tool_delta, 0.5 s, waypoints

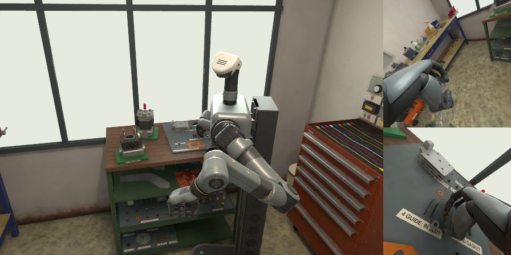R 80 945 1859, 2 100 1, -19 -1 98, 2, tips 17 32 108, 25 57 109, 6 44 66, -13 42 58. L -19 672 739, 0 100 0, 97 0 -25, 10, tips 18 -28 107, 26 -65 109, 6 -44 75, -13 -40 67. Camera 957, 1 43 90, 100 -2 0

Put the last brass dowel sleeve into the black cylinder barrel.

R500500500500500500506t501497500i500506500m500500508r500499507 L500500500500500500501t500500500i500500500m500500500r500500500
